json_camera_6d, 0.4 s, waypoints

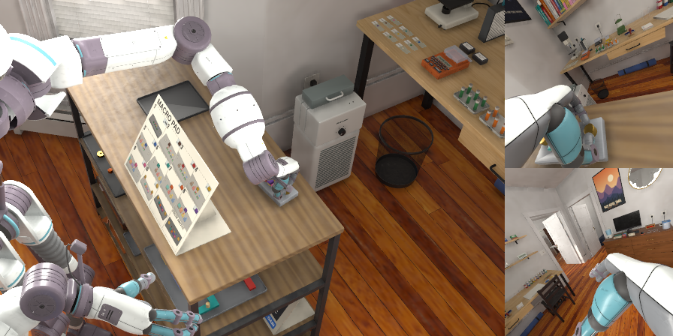R -167 269 1340, 59 -2 81, 69 53 -49, 119, tips 21 -14 152, 30 130 154, 6 130 155. L 110 67 2157, 2 62 78, -54 67 -51, 10, tips 24 -34 133, 27 -73 135, 9 -54 91. Base. Camera 1702, 2 -66 -75
{"right": {"position": [-0.167, 0.269, 1.340], "rotation": [0.419, -0.848, -0.325, 0.691, 0.530, -0.491], "gripper": 0.119, "thumb": [0.021, -0.014, 0.152], "index": [0.030, 0.130, 0.154], "middle": [0.006, 0.130, 0.155]}, "left": {"position": [0.110, 0.067, 2.157], "rotation": [0.842, 0.412, -0.349, -0.540, 0.667, -0.514], "gripper": 0.010, "thumb": [0.024, -0.034, 0.133], "index": [0.027, -0.073, 0.135], "middle": [0.009, -0.054, 0.091]}, "base": [0.000, 0.000, 0.000]}

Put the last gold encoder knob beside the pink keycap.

{"right": {"position": [-0.167, 0.269, 1.340], "rotation": [0.420, -0.847, -0.325, 0.691, 0.531, -0.491], "gripper": 0.119, "thumb": [0.021, -0.014, 0.152], "index": [0.030, 0.130, 0.154], "middle": [0.006, 0.130, 0.155]}, "left": {"position": [0.110, 0.068, 2.157], "rotation": [0.842, 0.413, -0.348, -0.540, 0.667, -0.514], "gripper": 0.005, "thumb": [0.025, -0.036, 0.132], "index": [0.028, -0.069, 0.134], "middle": [0.009, -0.054, 0.085]}, "base": [0.000, 0.000, 0.000]}
